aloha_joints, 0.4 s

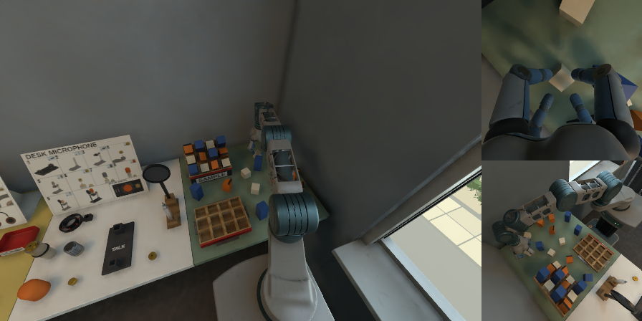R joints 22 -10 69 38 -1 73 -126, 746 -171 71, 0 0 -100, -42 91 0, 54, tips 0 -36 158, 37 0 158, 0 37 158, -37 0 158. Torso joints 586. Base. Camera 18 141 780, 67 -19 -72, -27 -96 0
[0.386, -0.183, 1.198, 0.661, -0.011, 1.278, -2.202, 0.34, 0.000, -0.036, 0.158, 0.037, 0.000, 0.158, 0.000, 0.037, 0.158, -0.037, 0.000, 0.158, 0.586, 0.000, 0.000, 0.000]

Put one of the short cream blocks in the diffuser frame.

[0.390, -0.190, 1.198, 0.672, -0.007, 1.260, -2.203, 0.34, 0.000, -0.037, 0.158, 0.037, 0.000, 0.158, 0.000, 0.037, 0.158, -0.037, 0.000, 0.158, 0.586, 0.000, 0.000, 0.000]
